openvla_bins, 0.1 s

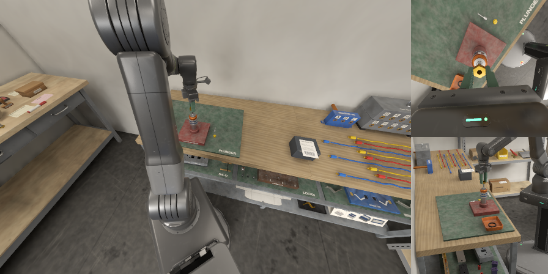R -73 -162 757, 0 63 77, 33 73 -60, 26. Base. Camera 708, 0 -63 -77

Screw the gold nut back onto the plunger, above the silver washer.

128 128 128 128 128 128 52 128 128 128
